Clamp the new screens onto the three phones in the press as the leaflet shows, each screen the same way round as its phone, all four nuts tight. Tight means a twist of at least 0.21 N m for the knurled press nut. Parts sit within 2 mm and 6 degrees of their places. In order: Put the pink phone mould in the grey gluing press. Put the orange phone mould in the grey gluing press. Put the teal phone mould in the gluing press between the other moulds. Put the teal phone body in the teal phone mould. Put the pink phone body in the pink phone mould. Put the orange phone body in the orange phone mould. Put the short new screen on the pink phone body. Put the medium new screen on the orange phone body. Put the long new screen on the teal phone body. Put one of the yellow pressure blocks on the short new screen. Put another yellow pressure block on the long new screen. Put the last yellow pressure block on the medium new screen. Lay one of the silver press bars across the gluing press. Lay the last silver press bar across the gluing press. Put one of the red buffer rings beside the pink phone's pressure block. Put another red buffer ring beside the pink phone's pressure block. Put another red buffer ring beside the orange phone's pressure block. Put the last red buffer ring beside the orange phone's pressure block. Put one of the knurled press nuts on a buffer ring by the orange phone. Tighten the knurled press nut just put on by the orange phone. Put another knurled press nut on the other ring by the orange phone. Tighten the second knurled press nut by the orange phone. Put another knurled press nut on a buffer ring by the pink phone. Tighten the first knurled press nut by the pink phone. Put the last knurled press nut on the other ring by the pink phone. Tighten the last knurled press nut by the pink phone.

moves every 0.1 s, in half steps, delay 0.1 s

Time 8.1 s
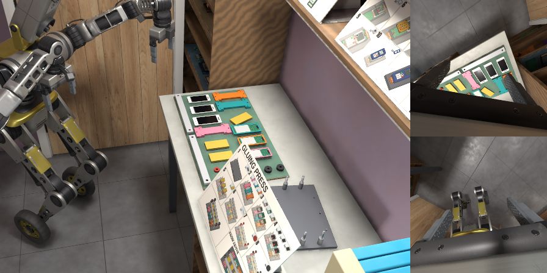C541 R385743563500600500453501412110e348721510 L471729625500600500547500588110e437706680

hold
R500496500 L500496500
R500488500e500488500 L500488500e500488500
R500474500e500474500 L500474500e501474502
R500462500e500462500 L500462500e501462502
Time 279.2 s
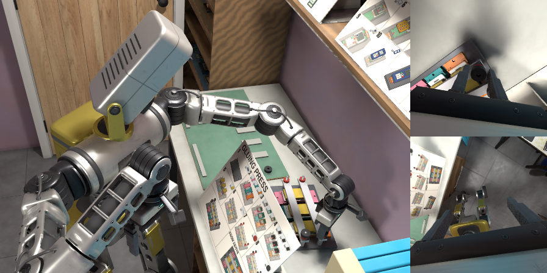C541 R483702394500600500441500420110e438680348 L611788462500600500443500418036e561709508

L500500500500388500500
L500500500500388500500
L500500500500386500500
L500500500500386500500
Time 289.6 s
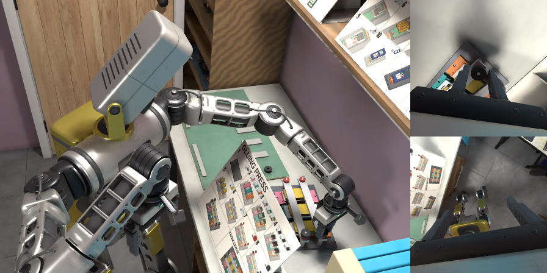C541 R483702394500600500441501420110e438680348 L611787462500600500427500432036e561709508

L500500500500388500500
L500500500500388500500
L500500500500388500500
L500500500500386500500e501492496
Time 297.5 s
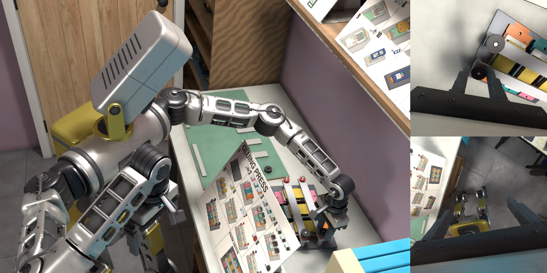C541 R483703394500600500441501420110e438681348 L611787462500600500458500591036e560710509

L500500500500398500500
L500500500500398500500e501492498
L500500500500398500500
L500500500500398500500
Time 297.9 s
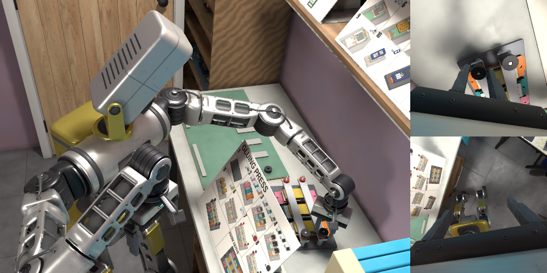C541 R483702394500600500441500420110e438680348 L611787462500600500407500538036e560710509

L500500500500400500500
L500500500501400498500
L500500500501398498500
L500500500500398500500
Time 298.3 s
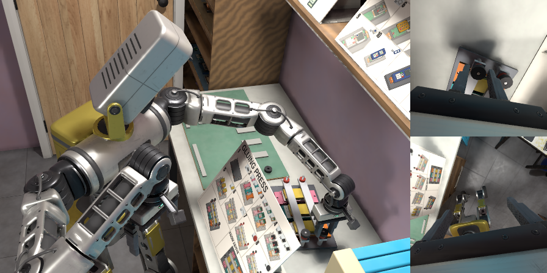C541 R483703394500600500441500420110e438680348 L611787462500600500407500464036e561709509

L500500500500398500500
L500500500500400500500
L500500500500400500500
L500500500500406500500e501492496
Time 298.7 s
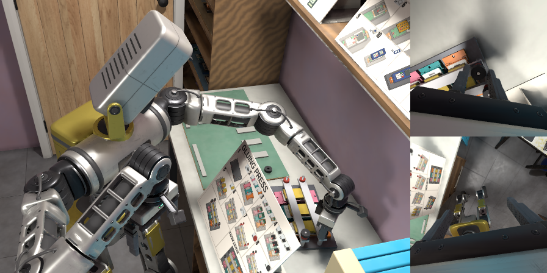C541 R483702394500600500441501420110e438680348 L611787462500600500456500410036e561709509

L500500500500440500500
L500498500500478500500
hold
hold
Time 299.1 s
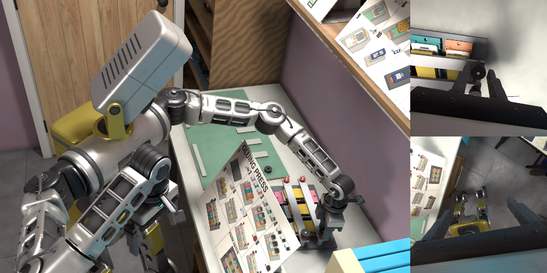C541 R483703394500600500441501420110e438680348 L611787462500600500501500400036e561708508

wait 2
L500502500
hold
L500502500
hold
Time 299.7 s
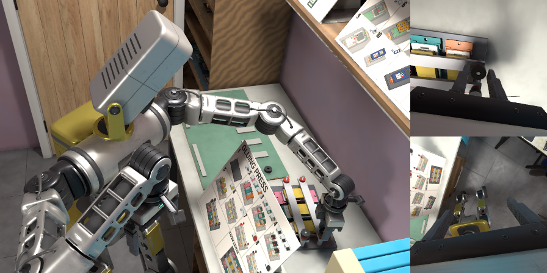C541 R483702394500600500441501420110e438680348 L611787462500600500500500400036e561708508

hold
L500500500500500500485
hold
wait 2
L500500500500504500491
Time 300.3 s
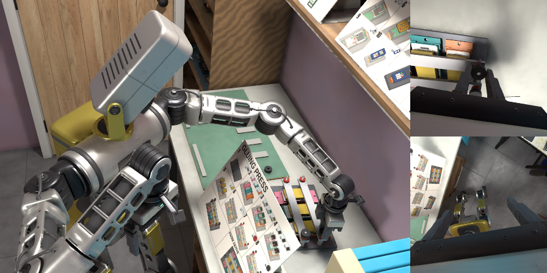C541 R483702394500600500441500420110e438680348 L611787462500600500500500400029e561708508

L500500500500528500500
L500500500500554500500
L500500500500566500500
L500500500500570500500
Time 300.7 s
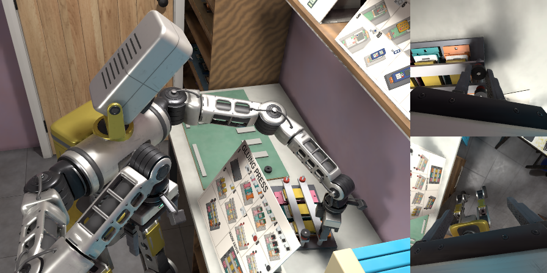C541 R483702394500600500441500420110e438680348 L611787462500600500474500403029e561708508

L500500500500570500500
L500500500500570500500
L500500500500570500500
L500500500500566500500
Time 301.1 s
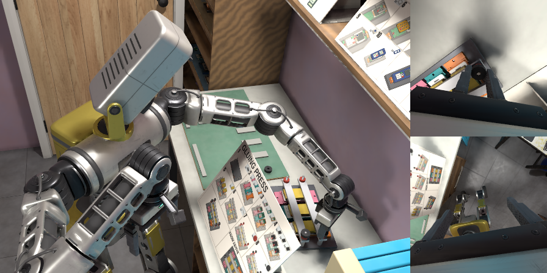C541 R483702394500600500441501420110e438680348 L611787462500600500430500429029e561709509

L500500500500550500500
L500500500500534500500
L500500500500526500500
L500500500500522500504
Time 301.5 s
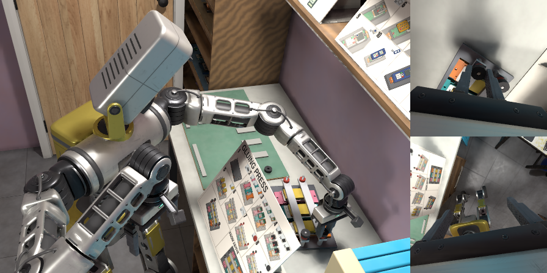C541 R483702394500600500441501420110e438680348 L611787462500600500410500456027e561709509

L500500500500524500500
L500500500500492500500
hold
hold
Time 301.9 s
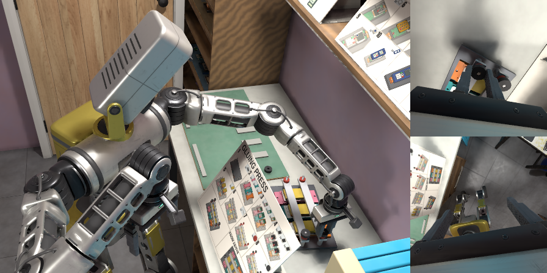C541 R483702394500600500441501420110e438680348 L611787462500600500409500459027e561710509

hold
hold
L500500500500520500500
L500500500500542500500
L500500500500552500500
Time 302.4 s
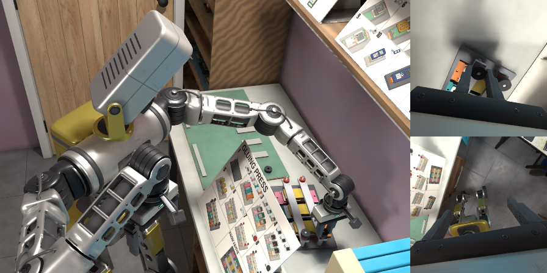C541 R483702394500600500441501420110e438680348 L611787462500600500405500467027e560710509

L500500500500550500500
L500500500500534500500
hold
hold
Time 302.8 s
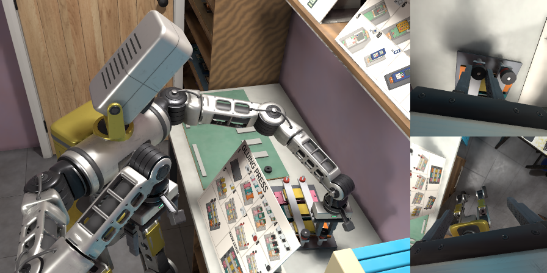C541 R483702394500600500441501420110e438680348 L611787462500600500400500494028e560710509

L500500500500502500510
L500500500500502500509
hold
hold
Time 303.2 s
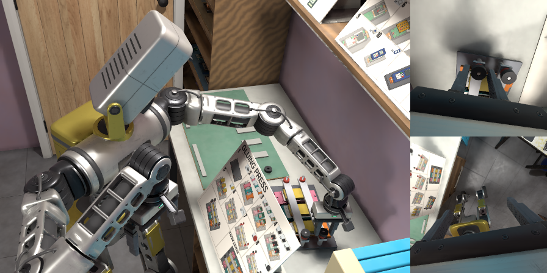C541 R483702394500600500441501420110e438680348 L611787462500600500400500495037e560710509

L500496500
L500480500500498500500
L499458502500490500500
L496434505500472500503
L492416510500452500500
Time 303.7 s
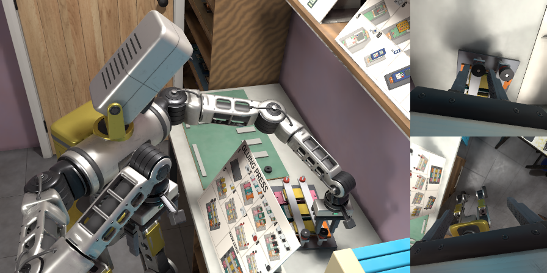C541 R483702394500600500441500420110e438680348 L611783462500600500400500492037e561708510

L481402525500444500500
L467398542500442500500
L452410562500442500500
L440430579501442503500
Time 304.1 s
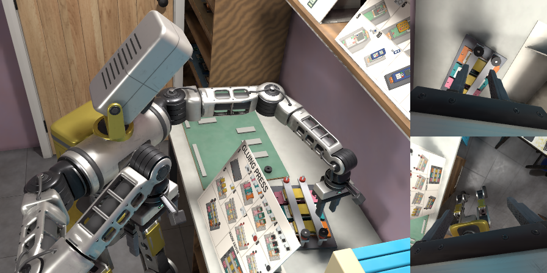C541 R483703394500600500441501420110e438680348 L607763467501600500410501455040e560698522

L429454592501442503500
L425472599499442502500
L422486601499444502500
L422496602499444502500
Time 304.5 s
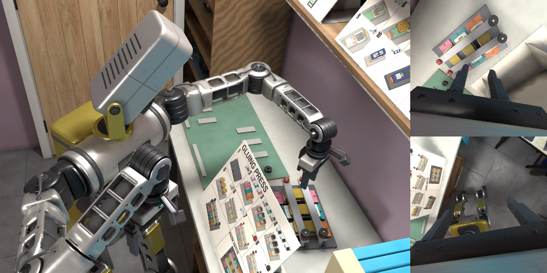C541 R483703394500600501441501420110e438680348 L592752486501600500437501422040e550696545

L422502602501442503500
L422504602501442503500
L422510601501442503500e397534575
L423522599499442502500e389540566
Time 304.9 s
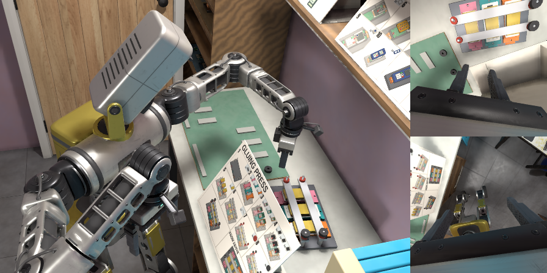C541 R483702394500600501441501420110e438680348 L576751508501600500475500403040e532700566

L427542594499442502500e385538554
L433562587501442503500e387528542
L444582572501444503500e407518526
L456596555502444501500e427514516
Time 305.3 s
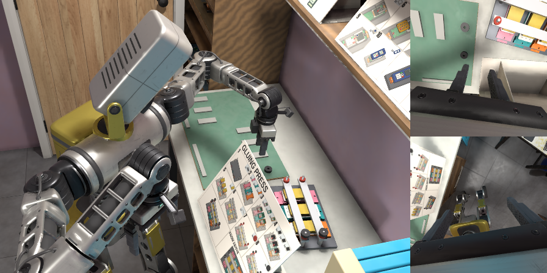C541 R483702394500600500441501420110e438680348 L560760528500600500519500402040e508708578

L470600539500444500500
L482594523500444500500
L491582514500442500500e501508498
L496568505500444500500e508516496
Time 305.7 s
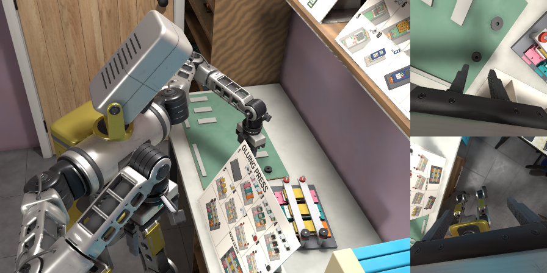C541 R483702394500600500440501420110e438680348 L553780537500600500558500418040e498710580

L499550502500458500500
L500536500500472500500
L500518500501486498500
L500506500
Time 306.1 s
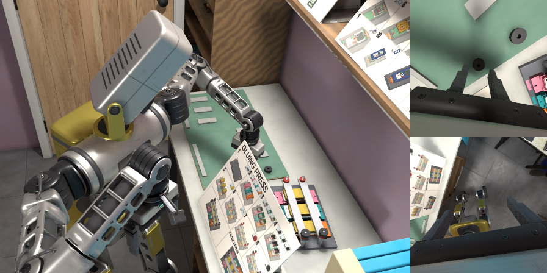C541 R483702394500600500441501420110e438680348 L552792538500600500581500441040e500712580

L498500499500500500500
hold
L500502500
L500512500e511490499
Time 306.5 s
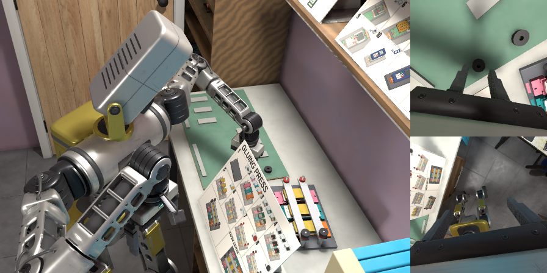C541 R483702394500600500441501420110e438680348 L552793538500600500582500442040e500712580

L499524502e522480499
L499532502e528478497
L500534500e534480494
L500526500e530484493
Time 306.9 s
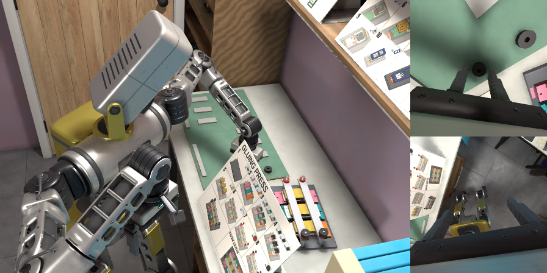C541 R483703394500600500441500420110e438680348 L552798538500600500582500442040e504709579

L500518500e521490494
L500508500e511492497
hold
hold
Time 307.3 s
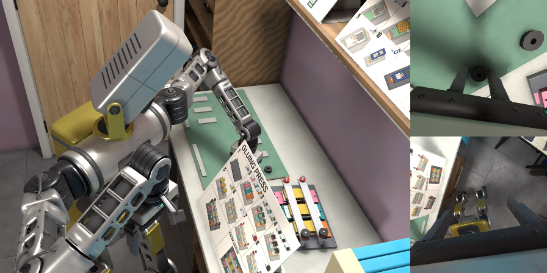C541 R483703394500600500441500420110e438680348 L552802538500600500582500442040e508706578

hold
L500500500500500500479
hold
hold
hold
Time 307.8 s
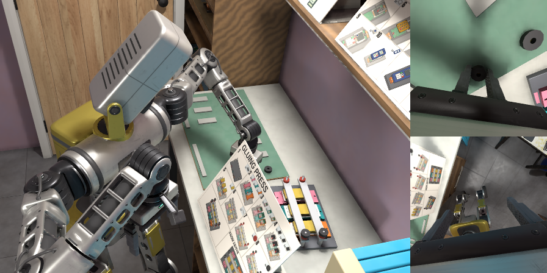C541 R483702394500600500441501420110e438680348 L552802538500600500582500442029e508706578

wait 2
L500480500
L500456500500502500500e484486505
L504432499500510500500
L513416494500520500500
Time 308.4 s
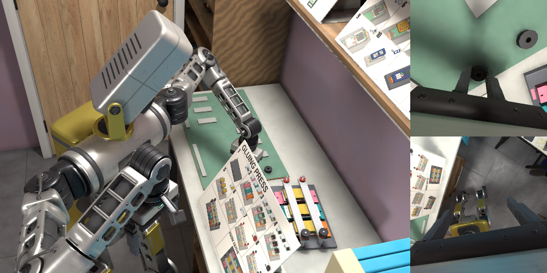C541 R483702394500600500441500420110e438680348 L552797538500600500581500442029e506705579

L537418483499528502500
L562432472499534502500
L585456461500536500500
L594478458500536500500
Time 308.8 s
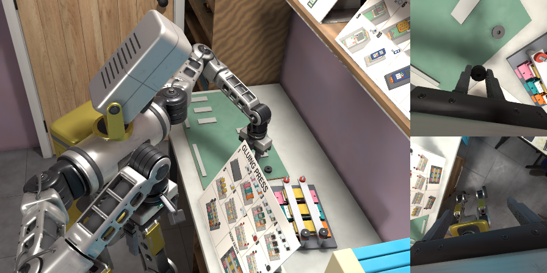C541 R483702394500600500441500420110e438680348 L560781534500600500569500427029e508703579

L597492456500536500500
L592502459501536498500
L577512465501536498500
L562518472501536498500
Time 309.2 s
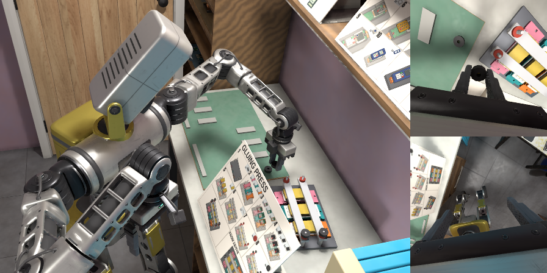C541 R483702394500600500441500420110e438680348 L580778525499600500547500412029e527702570

L539524484501528498500
L517528493500520500500
L504518499498510499500
L500506500
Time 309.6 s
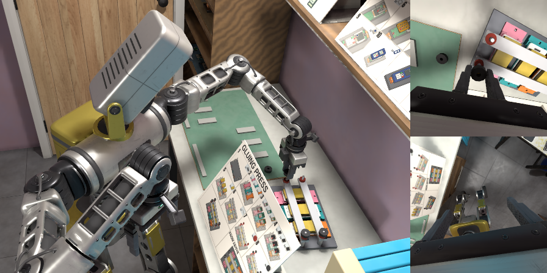C541 R483702394500600500441501420110e438680348 L589783521499600501527501404029e536702562

hold
hold
L502502501
hold
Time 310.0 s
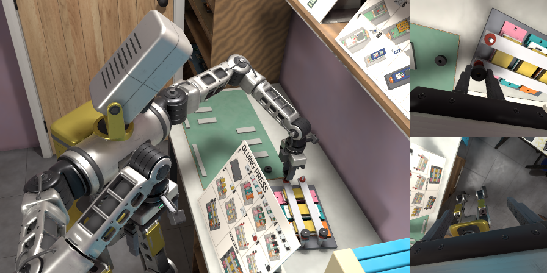C541 R483702394500600500441501420110e438680348 L589784521500600500525500403029e536702563

L502504501
L500506500
L500508500
L500508500
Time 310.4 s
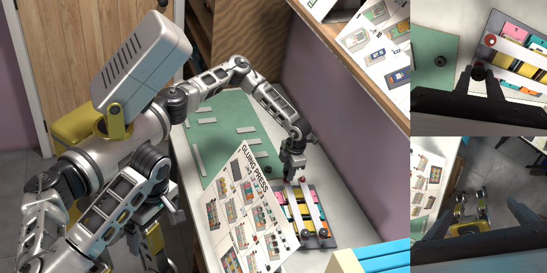C541 R483702394500600500441501420110e438680348 L589785521500600500525500403029e537702562

hold
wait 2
L500502500
L500506500
L500508500
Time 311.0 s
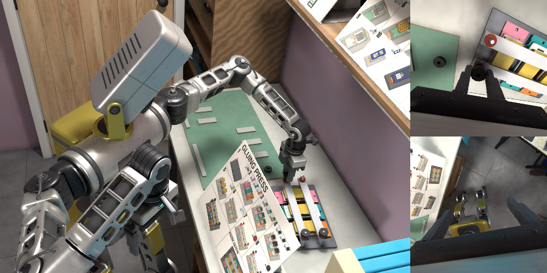C541 R483702394500600500441501420110e438680348 L589786521500600500526500403029e537702562

L500508500502508501505
L500506500500544500500
L500502500500584500500
L500500500500602500500
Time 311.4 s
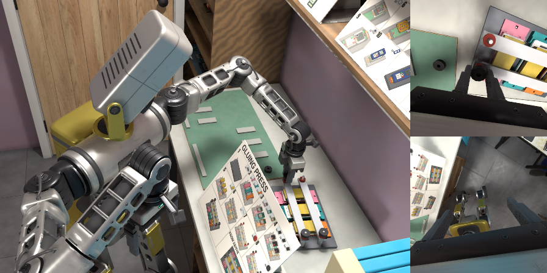C541 R483702394500600500441501420110e438680348 L589787521500600500512500401029e538702561

L500500500500606500500
L500500500500606500500
L500500500500606500500
L500500500500606500500
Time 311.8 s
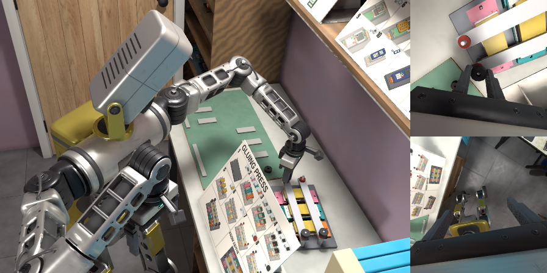C541 R483702394500600500441501420110e438680348 L589787521500600500440500420029e538702561

L500500500500606500500
L500500500500606500500
L500500500500606500500
L500500500500606500500
